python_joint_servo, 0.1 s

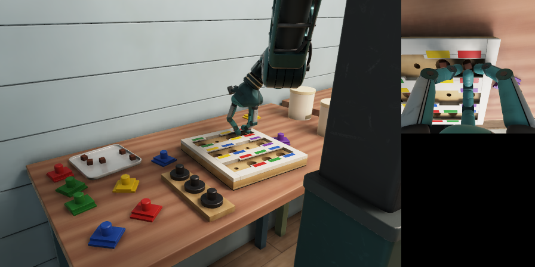R joints 36 26 66 40 -98 85, 475 -196 43, 0 0 -100, -46 -89 0, 18, tips 0 -21 152, 18 11 153, 9 -5 135. Torso joints 772. Base. Camera -286 366 411, 82 -43 -37, -46 -89 0
arm.servo_j([0.622, 0.460, 1.158, 0.700, -1.703, 1.490])
arm.gripper.move(0.018)
arm.move_thumb(0.000, -0.021, 0.152)
arm.move_index(0.018, 0.011, 0.153)
arm.move_middle(0.009, -0.005, 0.135)
torso.move(0.772)
base.move(0.000, 0.000, 0.000)

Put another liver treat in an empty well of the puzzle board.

arm.servo_j([0.633, 0.470, 1.123, 0.750, -1.719, 1.491])
arm.move_thumb(0.000, -0.022, 0.152)
